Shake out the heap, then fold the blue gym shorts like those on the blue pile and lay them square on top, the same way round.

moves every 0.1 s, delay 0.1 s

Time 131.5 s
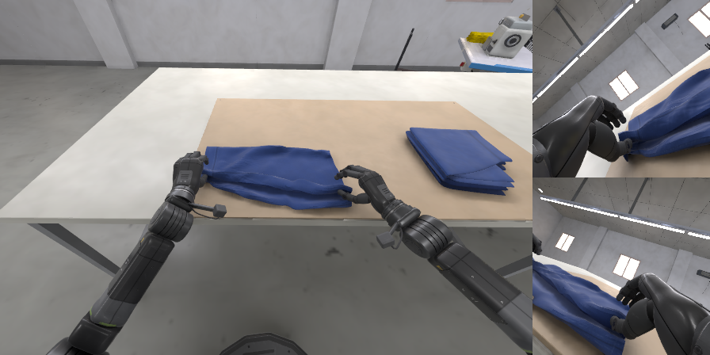C546 R556606345452561563484423562029t515525624i521569625m504569626r488569622l472572609e622598233 L454606362501564577499577436029t515475624i521431626m504431625r488431621l473428609e413623247 E494538

hold
R500497495496500499500 L498497495498500500500
R502495490493499498500 L498495489495500500500
R502493488491498497500 L498494486494500500500e487493502
R502493488491498497500 L499495486493500500500
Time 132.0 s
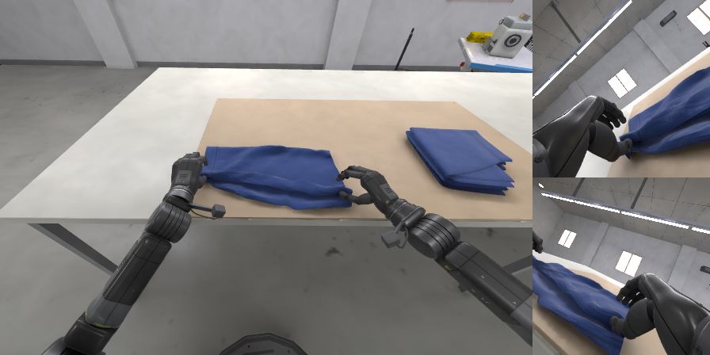C546 R557604342453567557482429568029t515525624i521569625m504569626r488569622l472572609e626592232 L453605359501568573499573432029t515475624i521431626m504431625r488431621l472428609e410621247 E494538

R502493489491499497500 L499495487493500500500
R503492489491499497500 L498494487493500500500
R506488494490500495500 L495489492491500500500
R508483500490502493500 L493482497489500500500
R509481504490503491500 L492480499488500500500
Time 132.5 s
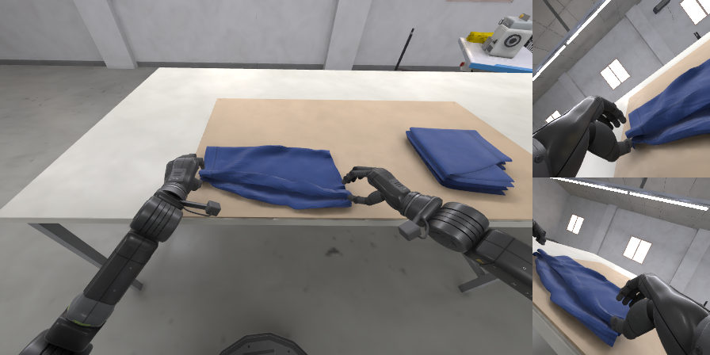C546 R560600338458580544477444580029t515525624i521569625m504569626r488569622l472572609e633574235 L452601353501579561499561421029t515475624i521431626m504431625r488431621l473428609e405616252 E494538

R510481504490504491500 L492480499487500500500
R510480503490504491500 L492480499487500500500
R510480502490504491500 L493479499487500500500
R510481503490503491500 L493480499487500500500
R510481503489503491500 L492479499487500500500
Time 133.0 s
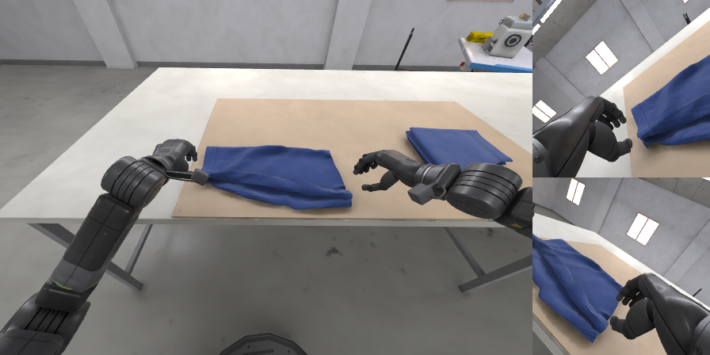C546 R566591339475592530475464590029t515525624i521569625m504569626r488569622l472572609e635550243 L448591352500591541499541409029t515475624i521431626m504431625r488431621l472428609e404606266 E494538

R510481503489504491500 L492480499487500500500
R509481503491504491500 L493481498488500500500
R505487501495502495500 L495487498493500500500
R501495499498500498500
hold
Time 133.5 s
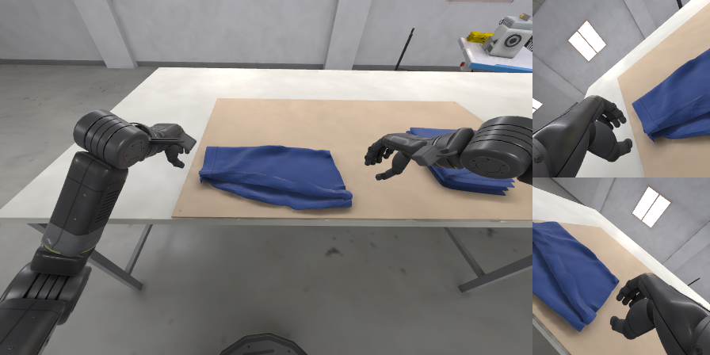C546 R571584340486597518476479595029t515525624i521569625m504569626r488569622l472572609e632532247 L446584351500597526499526403029t515475624i521431626m504431625r488431621l472428609e405598274 E494538

R499499499500500500500
R498499500499501500500t500497500i500503500m500503499r500503500l500503500 L501500500499500499500t500503500i500497500m500497500r500497500l500497500
R488501503495503500500t500491500i500509500m500509499r500509500l500509500 L513502503494500498500t500509500i500491500m500491500r500491500l500491500
R476504507490504500500t500486500i500514500m500514500r500512500l500512500 L525504506489500497500t500514500i500486500m500486500r500488500l500488500
R469506510487505500500t500483500i500516500m500516500r500513500l500515499 L532506508486500496500t500517500i500484500m500484500r500484500l500485499
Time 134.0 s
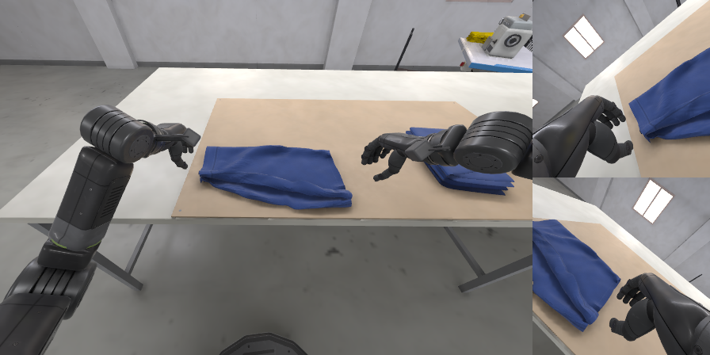C546 R566586341487599511479487597046t515516624i521578625m504578625r488578622l472580609e627522254 L452585353502598518499518402046t515484624i521422626m504422625r488422622l472420610e409596279 E494538

R469506511486506500500t500482500i500517500m500517500r500516500l500515498 L532507508485499496500t500517500i500483500m500483500r500484500l500486497
R469505510487506501500t500483500i500513500m500517500r500516499l500514496 L533506507485499496500t500517500i500484500m500483500r500485500l500487496
R470505509487506501500t500483499i500513500m500517500r500519500l500513494 L533505507486500496500t500515500i500487500m500483500r500482500l500488495e522481519
R471506508487506500500i500509500m500512500l500509495 L533506507486500496500t500512499i500492499l500492496e514476518
R469506509487506500500t500494499i500506499r500508500e470498534 L532506507486500496500i500494499l500494497e513473517
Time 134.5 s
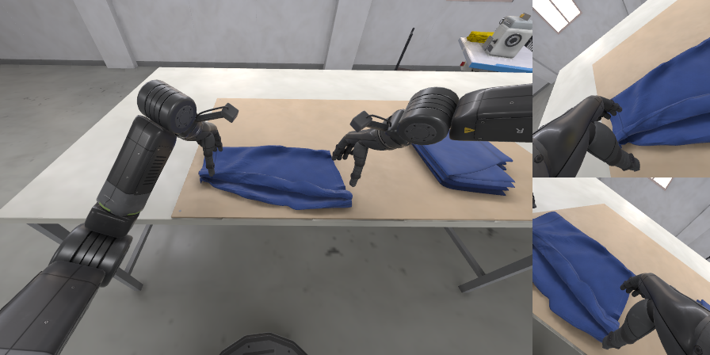C546 R550590346486598487490511599096t515489624i521602625m504604625r487605622l473600604e608509274 L470590356509599491500491400096t515509624i521398625m504395626r487395622l472399604e423587290 E494538

R470507510487506500500i500504499e477511533 L531507507486500495500e515473516
R471506510487506501500e479516532 L532505508486500495500m500499500e517472515
R471507509487506501500e476517531 L533506507486499496500e520471515
R472505508488505500500e477517528 L530506506487499496500e522474512
R481503504492503500500e486513518 L518503503e515483508
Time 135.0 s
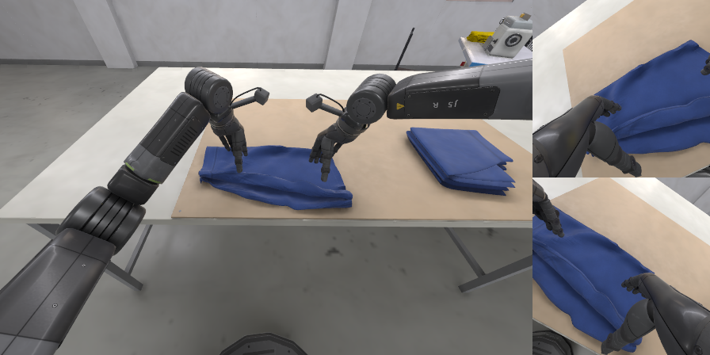C546 R535594350483592465500535594096t515488623i521606624m504606625r487607622l473601604e596516290 L487594358516592465499464407096t515512623i521396625m504394626r487394622l472396602e432573297 E494538

L506500501498500499500
hold
hold
hold
hold
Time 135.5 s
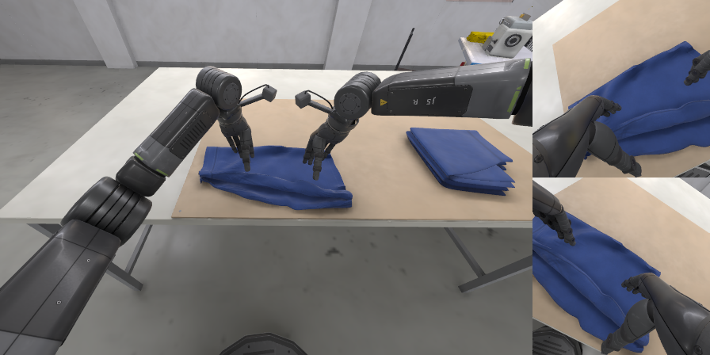C546 R533594351482591463501538593096t515488623i521606624m504606625r487607622l473601604e595517291 L489594359517591463499463407096t515512623i521396625m504394626r487394622l472396602e434571298 E494538

R500499500
R500499500
hold
hold
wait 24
R498509496 L499508496e495503499
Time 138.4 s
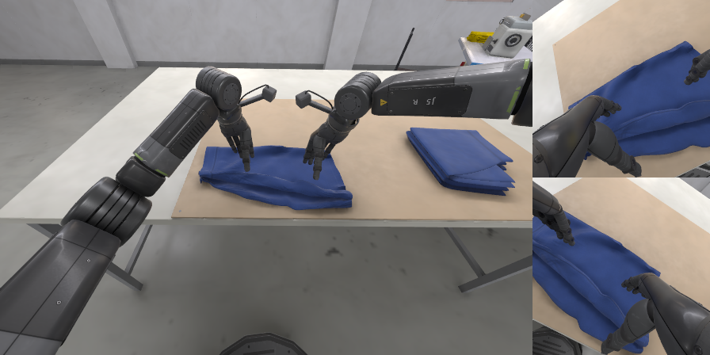C546 R534594351482591463501537593096t515488623i521606624m504606625r487607622l473601604e595517291 L489594359517591463499463407096t515512623i521396625m504394626r487394622l472396602e434571298 E494538

R497518493 L499518493e489507497
R496523491 L498524492e489512495
R495521492 L499521492e493513494
R497515490 L499514490
R499508489 L500508488
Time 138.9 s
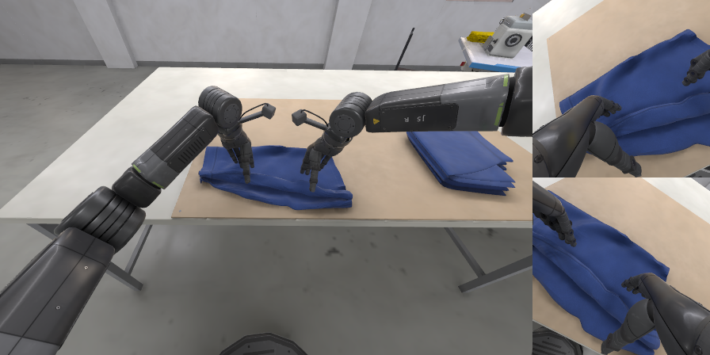C546 R532605347482591463501538593096t515488623i521606624m504606625r487607622l473601604e595520293 L489604355517591463499463407096t515512623i521396625m504394626r487394622l472396602e429577295 E494538

R500503488 L500504488
R500503488 L499503488e491502497
R499502487 L498502487e488499498
R499500485 L499500486e488499498
R499499484 L499499485
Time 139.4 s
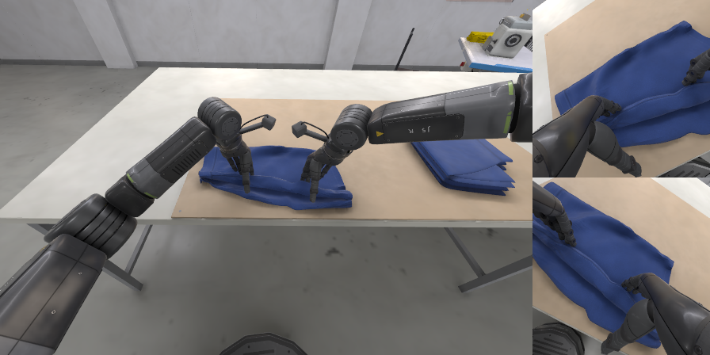C546 R532606341482591463501537593096t515488623i521606624m504606625r487607622l473601604e597518291 L489606349517591463499463407096t515512623i521396625m504394625r487394622l472396602e424578294 E494538

R499498485 L499498484
R500499484 L499498484
R500498484 L500498485
R499498485 L500499485
R499499486 L499499485
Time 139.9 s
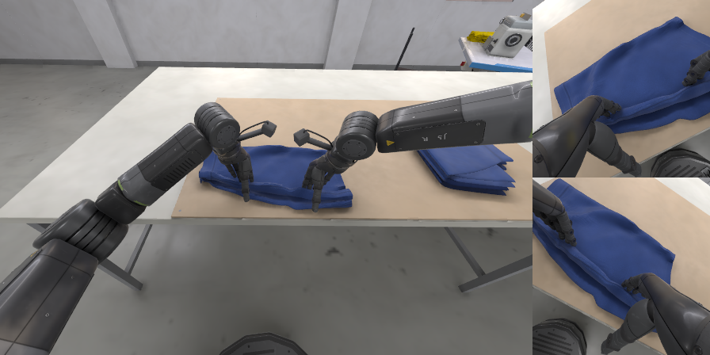C546 R532606333482591463501537593096t515488623i521606624m504606625r487607622l473601604e599516288 L489606341517592463499463407096t515512623i521396625m504394625r487394622l472396602e420581292 E494538

R499499490 L499499490
hold
hold
hold
hold
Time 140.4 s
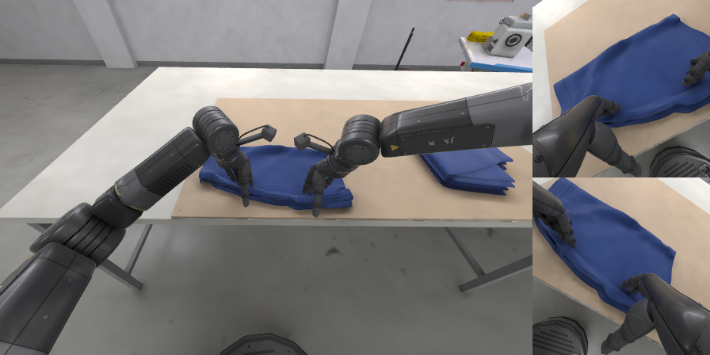C546 R532606331482591463501537593096t515488623i521606624m504606625r487607622l473601604e599515288 L489606339517591463499463407096t515512623i521396625m504394625r487394622l472396602e420581291 E494538

hold
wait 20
R500499494 L499499494
R500499488 L499499488
R499499485e506502497 L499499486
R499498485e508505497 L499498486
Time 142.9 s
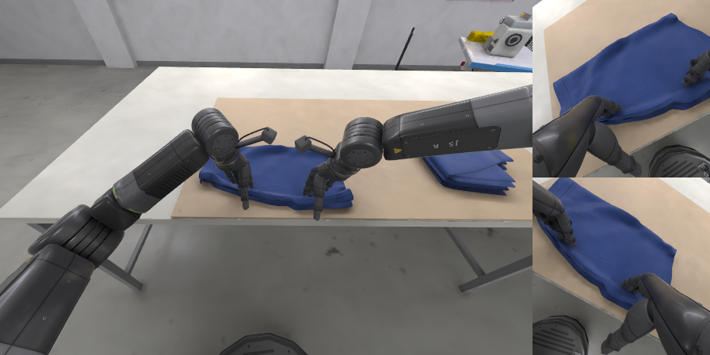C546 R532606328482591463501537593096t515488623i521606624m504606625r487607622l473601604e601515286 L489606335517591463499463407096t515512623i521396625m504394625r487394622l472396602e418583290 E494538

R499499486e509506497 L499498487
R499499486e508506497 L500499487
R499499486 L500499486
R500498486 L499498486
R500492487 L497492488e492492500
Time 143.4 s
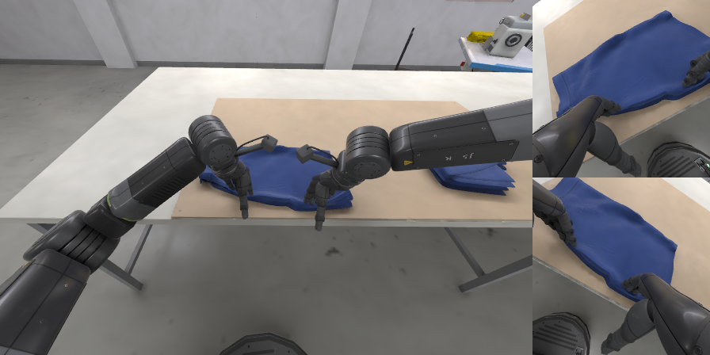C546 R532606321482591463501537593096t515488623i521606624m504606625r487607622l473601604e604517284 L489605329517591463499463407096t515512623i521396625m504393625r487394622l472396602e416584289 E494538

R501485490 L496485490e488482503
R502481491 L495481491e488477504
R505481492501500500500 L493481493500501500500m500501500e487478502
R515481501505496499500 L481480501504504501500e481481497
R527481510508492498500 L468480510509508502500e475485492
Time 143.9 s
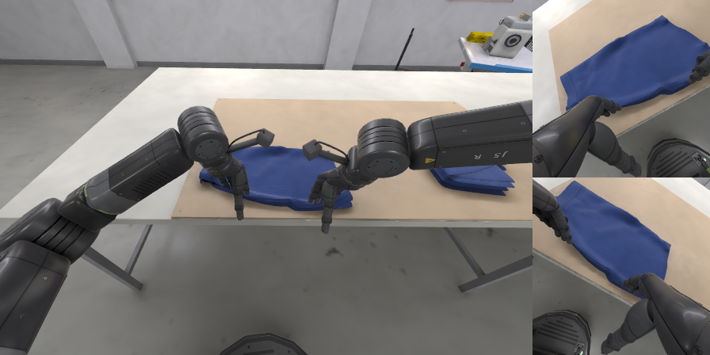C546 R535598318483593466499534594096t515488623i521606624m504606625r487607622l473601604e610515278 L484597326515592465497465406096t515512623i521396625m504394625r487394622l472396602e409574290 E494538

R533481515510490497500e524504473 L463481515511510502500
R535480516511490496500e523507473 L461481516511510502500
R534480516512490496500e524512473 L461481515511510503500
R534481515511490497500 L461480515511510503500
R534481515511490497500 L462481515511510503500
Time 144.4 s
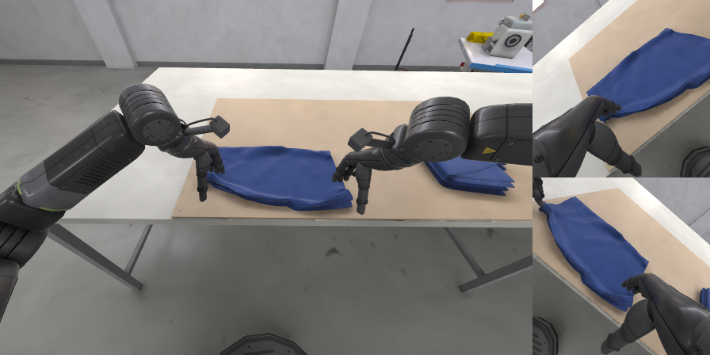C546 R554588327493598483483516597096t515488623i521606624m504606625r487607622l473601604e623520263 L464588336506598482480484403096t515512623i521396625m504394625r487394622l472396602e395569282 E494538

R535481515511489497500 L461481515511510503500
R535481515511489496500 L460482515512511503500e480499482
R532482514511490497500 L463482514511510502500
R520488509507494498500 L476489508507506501500
hold
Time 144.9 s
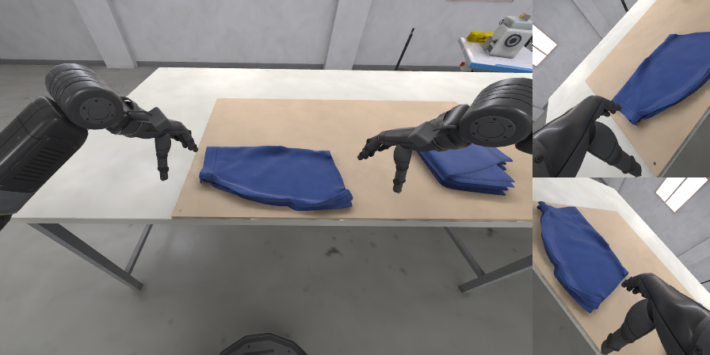C546 R571580335499600500467500594096t515488623i521606624m504606625r487607622l473601604e631531252 L446579344501600500465500406096t515512623i521396625m504394625r487394622l472396602e385567274 E494538

hold
hold
L500499499
hold
R499498498
R499498498
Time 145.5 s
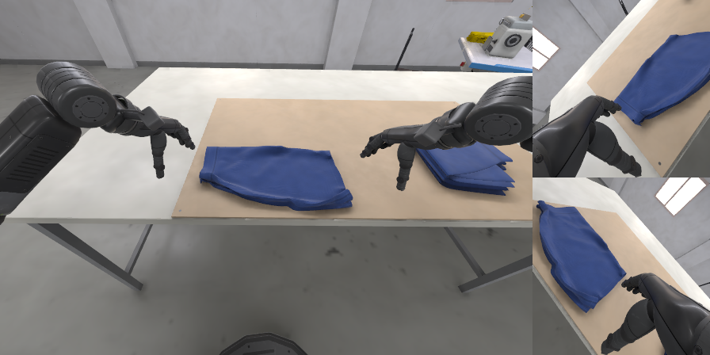C546 R571580335500600500467500594096t515488623i521606624m504606625r487607622l473601604e631531252 L446579344500600500465500406096t515512623i521396625m504394625r487394622l472396602e385567274 E494538

R499498498
hold
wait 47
R498499500500501500500
R494504503496504501500
R490509506491508502500
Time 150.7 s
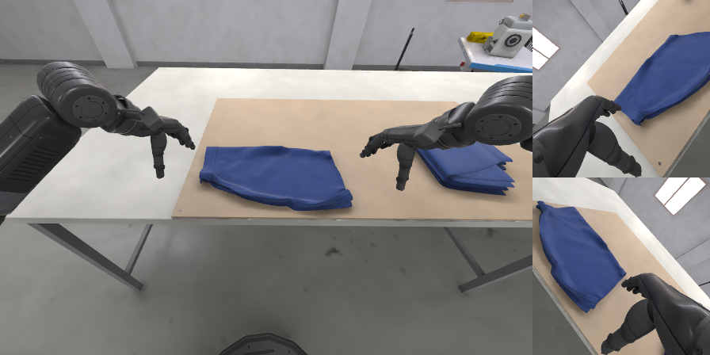C546 R570580335499600498469502595096t515488623i521606624m504606625r487607622l473601604e629529254 L446579344500600500465500406096t515512623i521396625m504394625r487394622l472396602e385567274 E494538

R487512508489510503500
R487512508489510503500
R487512507489510503500
R488512507489510503500
R488512507490510503500
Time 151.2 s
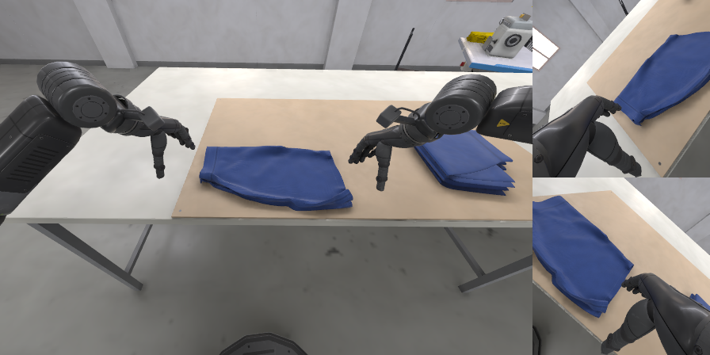C546 R563587339491597478486521597096t515488623i521606624m504606625r487607622l473601604e621520266 L446579344500600500465500406096t515512623i521396625m504394625r487394622l472396602e385567274 E494538

R488512507490510502500
R488512507489511502500
R489513507490510503500
R493514504494506502500
R497515500
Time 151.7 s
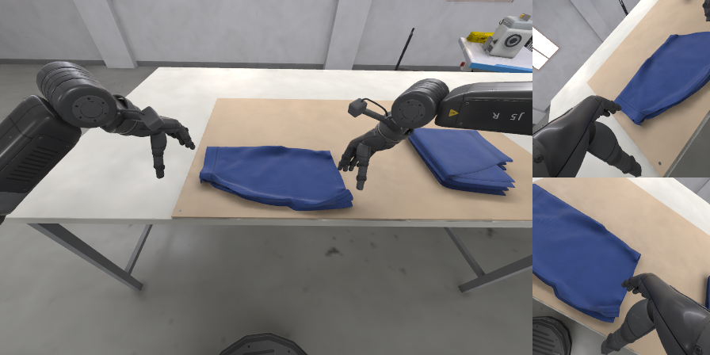C546 R557594342482591463501537593096t515488623i521606624m504606625r487607622l473601604e612518277 L446579344500600500465500406096t515512623i521396625m504394625r487394622l472396602e385567274 E494538

R500515497
R500516497
R500516498
R500516497
R500511493e504507500
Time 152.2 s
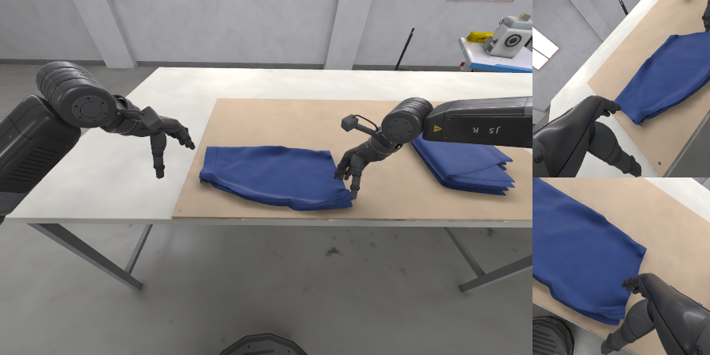C546 R557603342482591463501537593096t515488623i521606624m504606625r487607622l473601604e612520279 L446579344500600500465500406096t515512623i521396625m504394625r487394622l472396602e385567274 E494538

R500506490
R500503489
R500503488
R499501487
R499500485
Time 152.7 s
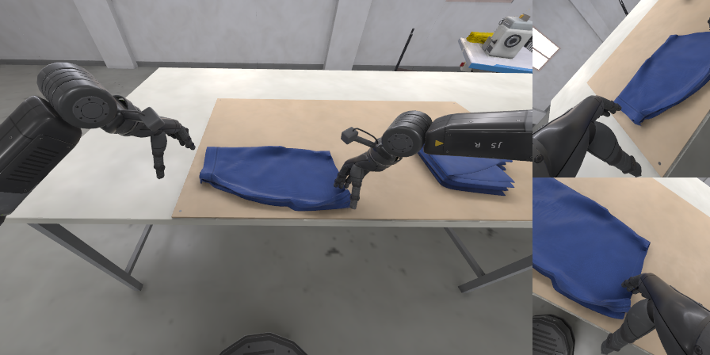C546 R557606336482591464501537593096t515488623i521606624m504606625r487607622l473601604e615522277 L446579344500600500465500406096t515512623i521396625m504394625r487394622l472396602e385567274 E494538

R500499484
R500499483
R500498483
R500499484
R500499484
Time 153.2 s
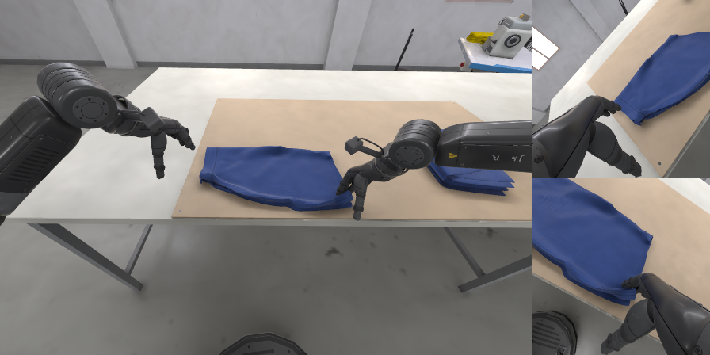C546 R557606328482591464501537593096t515488623i521606624m504606625r487607622l473601604e618522272 L446579344500600500465500406096t515512623i521396625m504394625r487394622l472396602e385567274 E494538

R499499484
R500499484
R500499484
R500499483
R500497484
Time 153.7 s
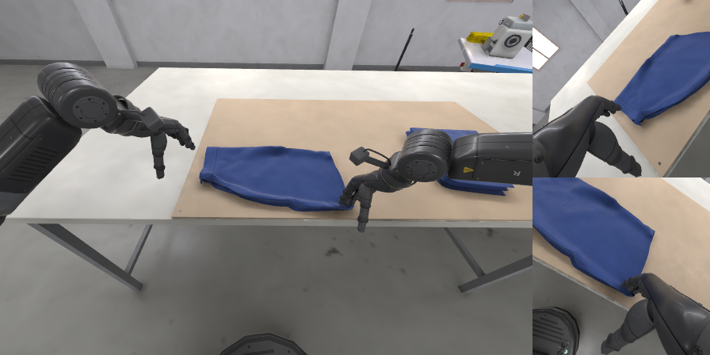C546 R557606320482591464501537593096t515488623i521606624m504607625r487607622l473601604e622523267 L446579344500600500465500406096t515512623i521396625m504394625r487394622l472396602e385567274 E494538

R500491487
R501484491
R502481492
R502480494501499500500
R500479504505496499500
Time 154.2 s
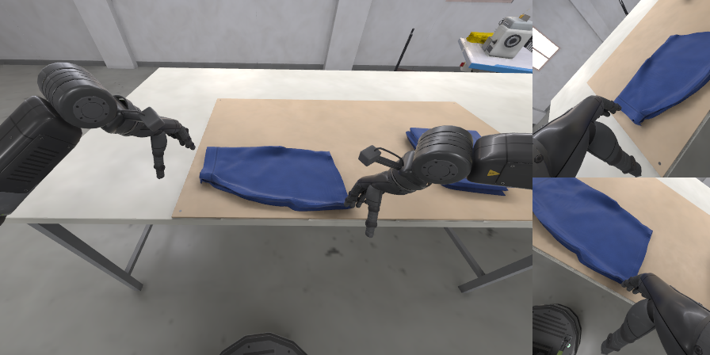C546 R558599315482592464501536593096t515488623i521606624m504607625r487607622l473601604e625523261 L446579344501600500465500406096t515512623i521396625m504394625r487394622l472396602e385567274 E494538

R499479515510492497500
R498479521513491496500
R499479522514490495500
R499479521514490495500e499498500
R499479521514490496500e500500500
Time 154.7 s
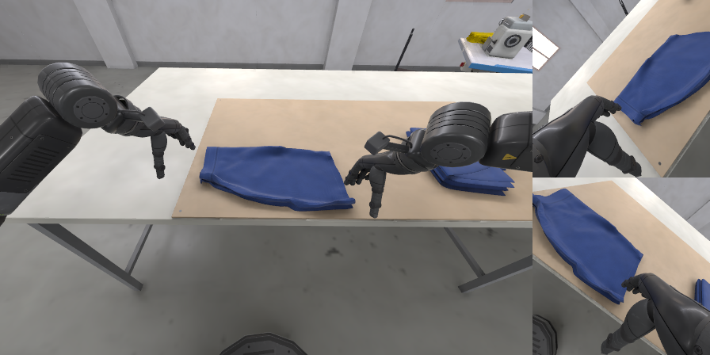C546 R558589326494598483487516598096t515488623i521606624m504607625r487607622l473601604e624519260 L446579344500600500465500406096t515512623i521396625m504394625r487394622l472396602e385567274 E494538

R499480521514490496500
R499480520513491496500
R499488512508494498500
R500495504503498499500
R500499499501500500500
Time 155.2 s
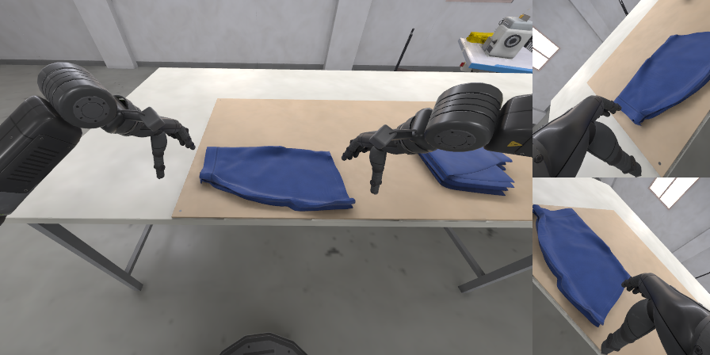C546 R558582335500600500475500597096t515488623i521606624m504607625r487607622l473601604e623519260 L446579344500600500465500406096t515512623i521396625m504394625r487394622l472396602e385567274 E494538

hold
hold
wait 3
R500499500
hold
R500499499
